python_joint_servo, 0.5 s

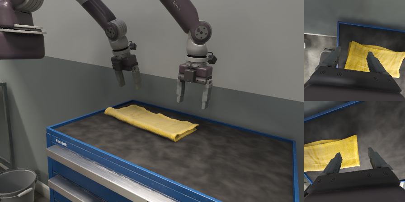R joints 45 55 21 58 7 43 124, 448 -548 111, 10 2 -99, 10 -99 -1, 80. L joints -56 60 19 54 -25 37 -99, 432 -256 113, 34 -4 -94, 10 -99 8, 80. Torso joints 939. Camera -176 -911 307, 72 63 -28, 67 -74 8
right.servo_j([0.781, 0.962, 0.363, 1.011, 0.122, 0.751, 2.170])
right.gripper.move(0.080)
left.servo_j([-0.972, 1.040, 0.330, 0.935, -0.436, 0.646, -1.736])
left.gripper.move(0.080)
torso.move(0.939)

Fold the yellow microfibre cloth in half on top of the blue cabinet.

finish()
